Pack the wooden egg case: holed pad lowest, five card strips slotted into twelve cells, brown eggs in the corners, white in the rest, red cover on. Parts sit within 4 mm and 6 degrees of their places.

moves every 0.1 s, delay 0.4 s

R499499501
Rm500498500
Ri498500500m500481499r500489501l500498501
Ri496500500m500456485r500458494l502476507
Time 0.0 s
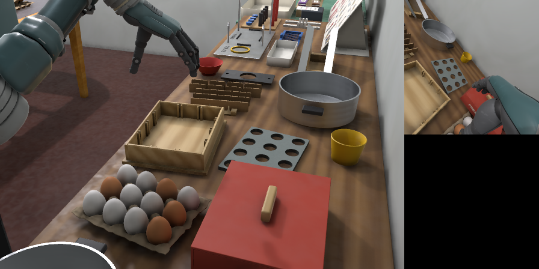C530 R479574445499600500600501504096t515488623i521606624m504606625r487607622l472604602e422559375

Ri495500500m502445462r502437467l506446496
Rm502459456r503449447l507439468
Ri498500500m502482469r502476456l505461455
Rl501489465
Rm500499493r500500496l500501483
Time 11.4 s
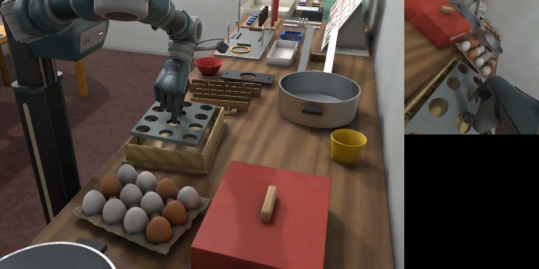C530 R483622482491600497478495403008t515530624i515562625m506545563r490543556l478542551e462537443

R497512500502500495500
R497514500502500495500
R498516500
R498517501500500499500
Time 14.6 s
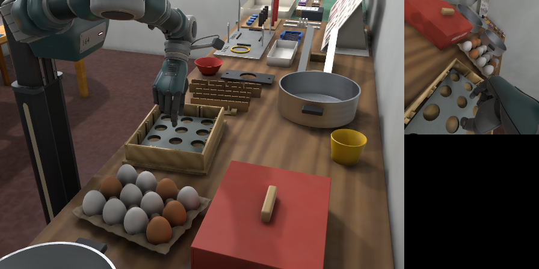C530 R483621482500600499478499402042t515510626i517585628m505549599r490540566l479539560e460535442

hold
R500499503500502500500t500502501i501497501m501496500
R504498510500511500500t500508502i501492501m500488500
R508497519500522500500t500513501i500489500
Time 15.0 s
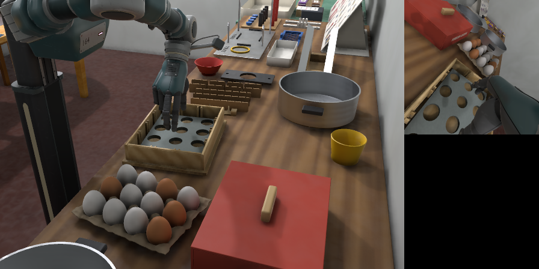C530 R483621482500600500478499402096t515488623i523604625m506600626r490540566l479539560e460535442

R511497526500530500500t500513501i500493499m500489500
R512498530500533500500i500497498m500488500
R512499530500535500500i500495499m500488500
R513499530500535500500t500503498i500489500m500488500
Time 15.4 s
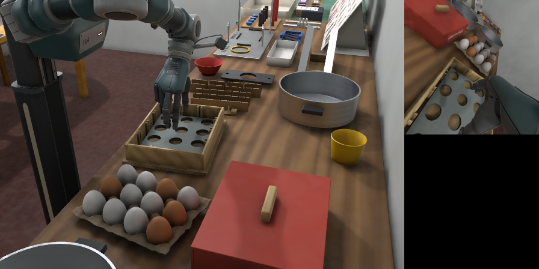C530 R485620486500600500462500408085t515494624i524595627m506594625r490540566l479539560e463536445

R513499530501535500500t500507499i500489500m500488500
R512500530501535500500t500510500i500489500m500488500
R512500529500534499500t500511500i500488500m500488500e507507512
R513500530500534499500t500511500i500488500m500494500e506506511
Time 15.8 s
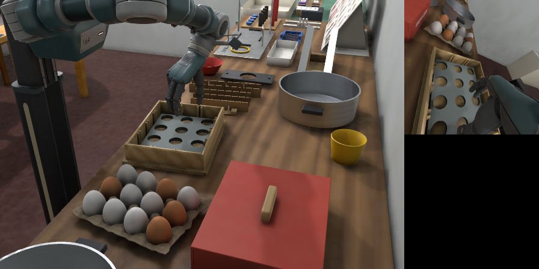C530 R491620498500600499421499439064t515504625i524587626m506580626r490540566l479539560e470541454

R513499530501535500500t500510500i500488500m500496500e505507508
R513499530501535500500t500511500i500494500
R513500529500535499500t500501500i500499500m500498500
R512500530500535499500t500506499i500496499m500496499r500500499l500500499
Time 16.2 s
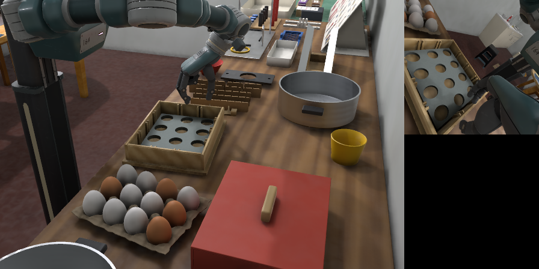C530 R496620511500600499401500488037t515517625i524571626m506566626r490540566l479539560e474544459

R512500530501535500500t500502500i500499500m500500499r500500499l500500499
R512500529501534500500t500505499i500498499m500499499
R513500529501535499500t501511497i499495498m500496498r500500498l500500499
R513499530500535499500t500501500i500499500m500501500r500500501l500500501
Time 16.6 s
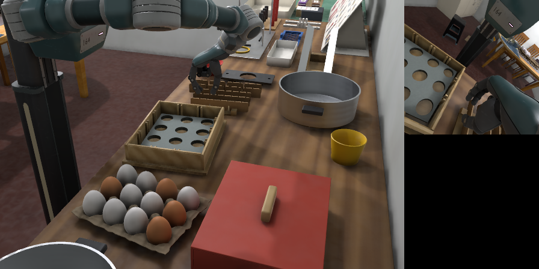C530 R503620526499600499411500546023t515525624i524564625m506563625r490540566l479539559e475547462

R512500529500535499500t500506499i500498500m500498500r500500499l500500499
R512501530501535499500t501510498i500496499m500496499r500500497l501501498
R512502530501535499500t500498501i500502501m500502501r500500501l500500501
R512504529500534499500r500500502
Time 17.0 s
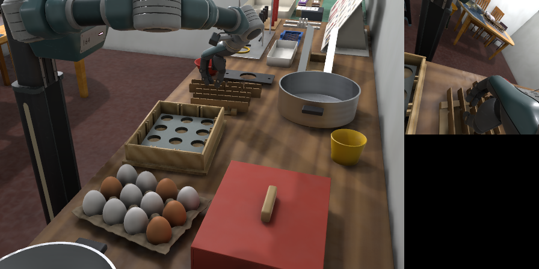C530 R509620538499600499447500585015t515531623i523562625m506562624r490540565l479539559e475546462

R510510525500533499500r500500502l500500502
R507514520500530499500i500502500r500500501
R504510511500519499500
hold
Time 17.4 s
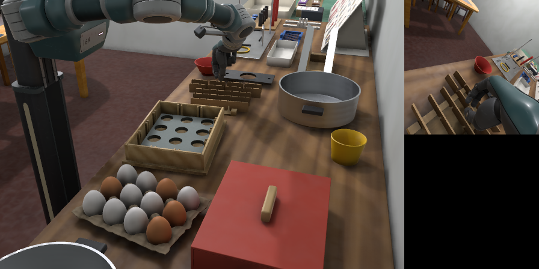C530 R515621551499600500497500600017t515531624i523563626m506563625r490540566l478539560e475540466

hold
hold
hold
hold
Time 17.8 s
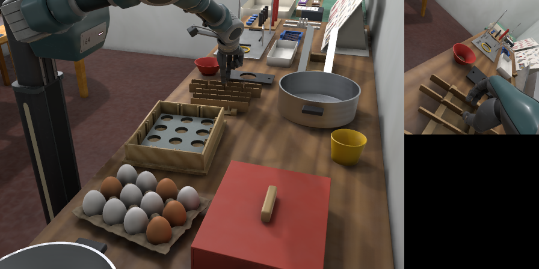C530 R517625555499600500520500598020t515529624i523564625m506564625r490540566l479539560e475534473

R499510500499500499500t500505500i500495500m500495500
R500519498499500498500
R500519499t500505500i500495500m500495500
R500514500t500505500i500495500m500495500
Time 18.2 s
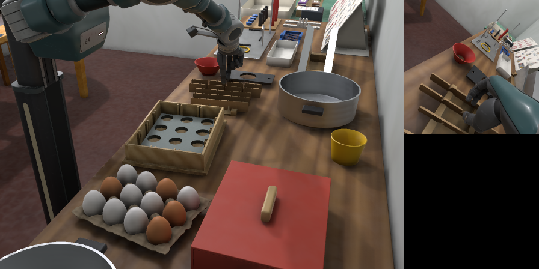C530 R517625555500600500520500598020t515529624i523564625m506564625r490540566l479539560e475534472

R499507501i500495500m500495500
Rt500504500i500495500m500495500
Rt500504500i500494500m500495500
Rt500505500m500496500
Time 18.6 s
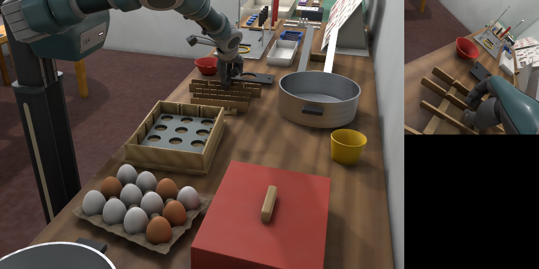C530 R517633554501600499519500598006t515536624i524557626m506557625r490540566l479539560e476538473

Rt500503499i500499499m500499499
Rt500507497i499498498m500498498r500500498l500500498
Rt501511496i499496498m500496497r500500497
R499497501t501510496l501500497e500505495
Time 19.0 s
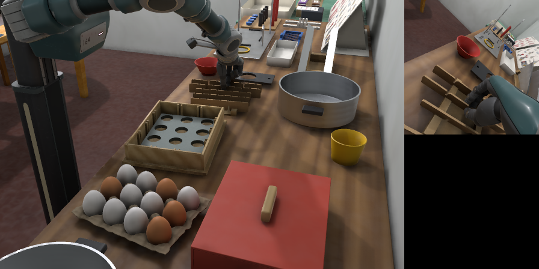C530 R517632554501600499519500598000t515538625i524553626m506553626r490540566l479539560e477538473

R499487501t501509497i499495498m499495498r500500497e498499493
R499477499500498500500r500500497l501501498e496491493
R496466493500492500500r500500497l501500498e493490485
R490462486500486501500r500500497l500500498e491497475
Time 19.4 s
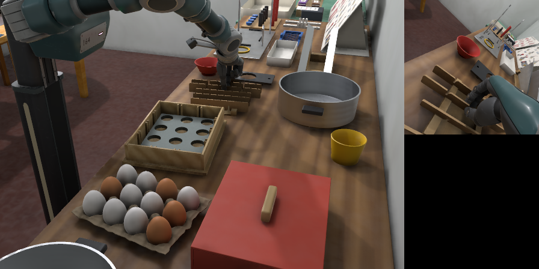C530 R517632554501600499519500598000t515540624i524553626m507553625r490540564l479539557e477538473

R483471472500479501500e490508465
R477485460500474501500r500501497l500500498e489515461
R475495454501473501500
R473499454501472502500r500501498l500501498
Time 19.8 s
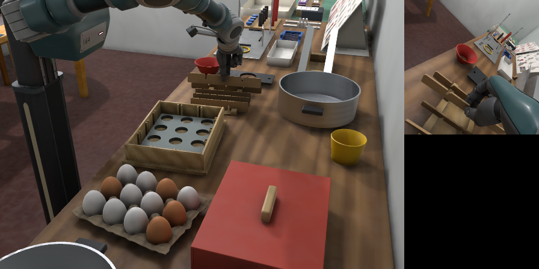C530 R514617549501600500504500600000t515540624i524553625m506553625r490540560l479540555e473534466

R472500455500472502500
R473501455500472502500r499501499
R473501455500472502500
R473501454500472502500r499501499l500501499
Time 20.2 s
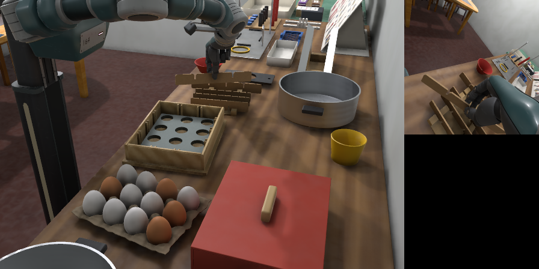C530 R505615532500600501469499595000t515540624i524553625m506553625r490541558l479540553e467540449

R473501454500472501500
R473501455501472501500
R473501455501472502500e484501483
R474502456500472502500e484498485
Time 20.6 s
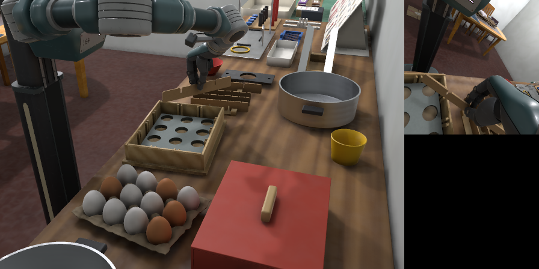C530 R493615512497600501433497574000t515540624i524553625m506553625r490542557l478541552e461544439

R477502462500476501500
R482503471500481501500
R489502484500489501500
hold
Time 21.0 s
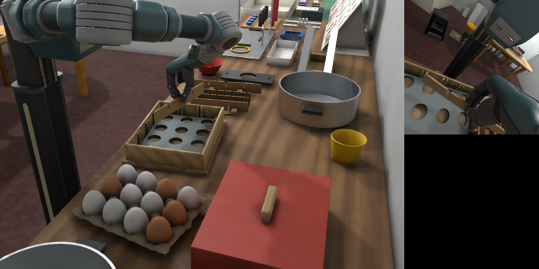C530 R482615492496600502409495541000t515540624i524553625m506553625r490542556l478542551e453544431

hold
hold
R499506501500499501500
R499513501500497501500
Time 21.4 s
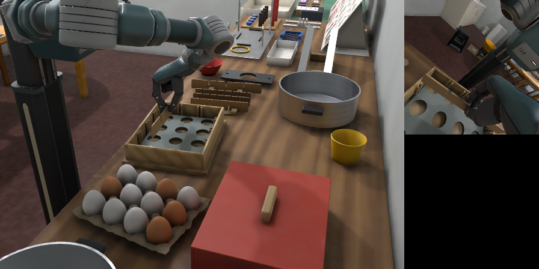C530 R477616483495600502403494524000t515540624i524553625m506553625r490542556l478542551e449545427

R498514501
R497512501
R498507501
hold
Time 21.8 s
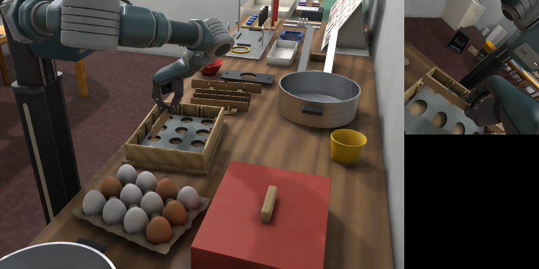C530 R477618484493600502403493522000t515540624i524553625m506553625r490542556l478542551e450546428

hold
hold
R499509502
R500517501
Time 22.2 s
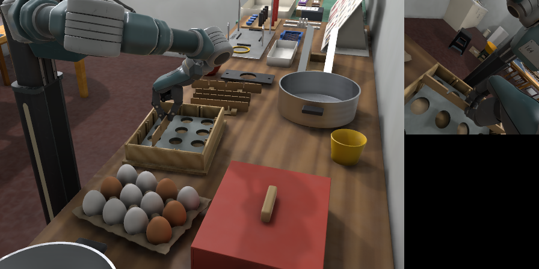C530 R476622483493600502403493521000t515540624i524553625m506553625r490542556l478542551e451548428

R500516501501500500500
R500510501
R499505501
hold
hold
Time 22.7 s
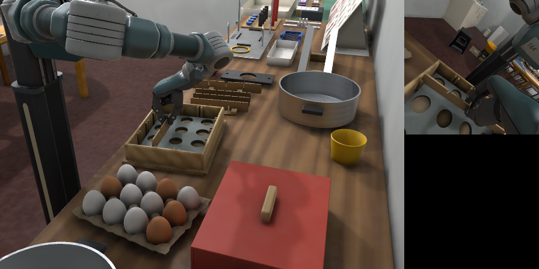C530 R476627484493600503403493521000t515540624i524553625m506553625r490542556l478542551e452551428

R500501501t501507498i499496499m500496498r500501500
Rt500502499i500499499m500499499
Rt500499500i500501500m500501500r500499500
R499500501t500499500m500501500r500499500
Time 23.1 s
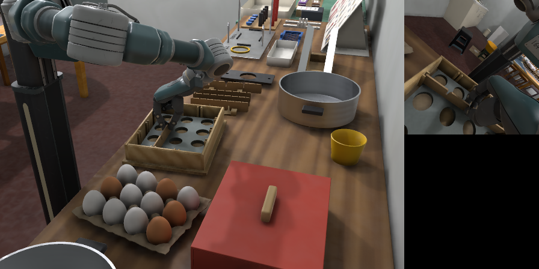C530 R476629484493600503403493521000t515540624i524553625m506553625r490542556l478542551e452552428

R499498502t500498500i500502500m500502500
R500495502t500497500i500503500m500503500
R500487503499502500500t500494500i500506500m500507500r500500501l500499501
R502480507499505500500t500493500i500508500m500508500r500498503
R510481522499513500500t500494500r500499506l501498505e506490507
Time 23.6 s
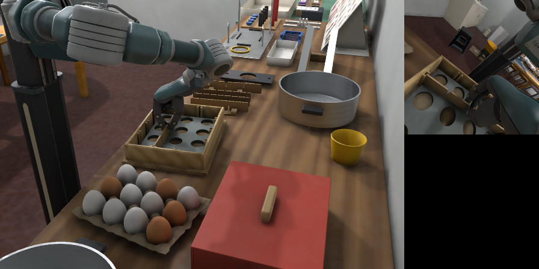C530 R476628484493600503403493521002t515538624i524555625m506555625r490542556l478542551e452552428

R519486538499521500500l501499504e514493514
R524493547498525499500r500500503
R525497549498526499500m501501500r500500502l500500502
R525499549499526500500r500500502
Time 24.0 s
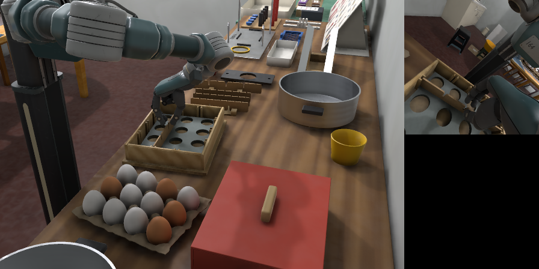C530 R477623486494600502404493527015t515532624i524562625m506562625r490540558l478541552e453548429

R524500549499527499500r500500502l500500502
R524500549499527499500r500500502
R525499549499526499500r500500502l500500502
R526499550499526498500
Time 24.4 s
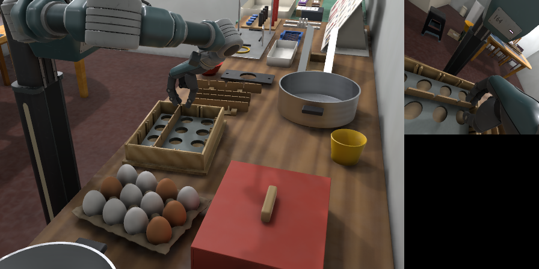C530 R488620506495600501421495560019t515530624i524564625m506564625r490540563l478540557e461548438

R525500550500527498500l501500501
R525500549500527499500
R525500549500527499500e514486535
R525502550499526498500
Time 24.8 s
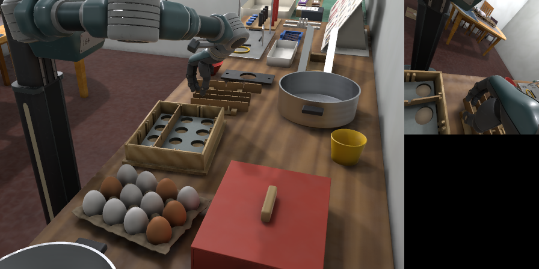C530 R499620526496600500450498587019t515530624i524564625m507564625r490540565l478540559e468546449

R524504548499526498500
R519510538500523498500
R513515527500518498500e506501525
R507511514500510498500
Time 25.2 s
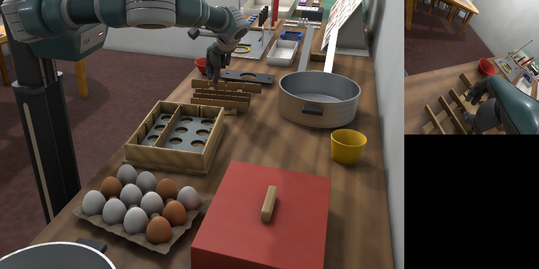C530 R511620547497600500488499599020t515530624i524564625m507564625r490540566l479540559e475540464

hold
hold
hold
hold
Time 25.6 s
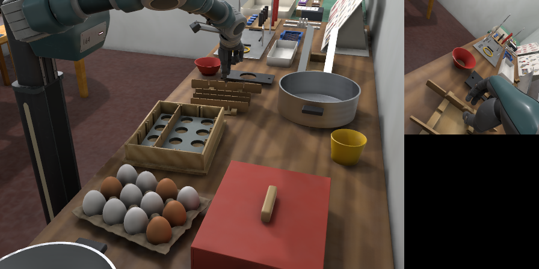C530 R518625562499600500518500598020t515530624i524564625m507564625r490540566l479540559e478539477

R499500500500500500500
hold
hold
hold
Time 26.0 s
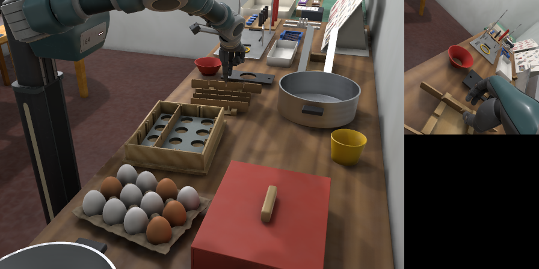C530 R519625562500600500519500598020t515530624i524564625m507564625r490540566l479540559e477538477

R499510501t500504500i500496500m500495500e503511500
R499519502e504519499
R499519502t500504500i500495500m500495500e504520499
R499513501500501499500t500503500i500495500m500495500e503514499
R499507500t500503500i500495500m500495500
Rt500503500i500495500m500495500
